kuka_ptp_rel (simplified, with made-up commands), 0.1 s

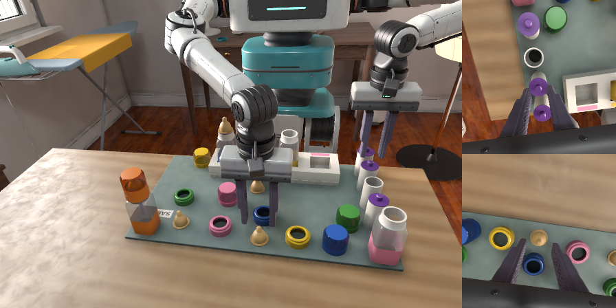R joints 86 -2 -105 42 -81 77 -137, 582 -20 75, -1 0 -100, 1 -100 0, 48. L joints 98 55 -108 122 -92 78 -113, 377 224 124, 0 0 -100, 1 -100 0, 30. Torso joints 378. Base. Camera 1050 57 558, -80 -21 -56, -21 98 -7

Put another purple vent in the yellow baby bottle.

R: PTP_REL {A1 -1.21, A2 -0.51, A3 -0.32, A4 -1.20, A5 -0.36, A6 -0.86, A7 -0.53}
L: PTP_REL {A1 -0.74, A2 0.00, A3 -0.35, A4 -0.26, A5 -0.80, A6 -0.60, A7 -0.11}
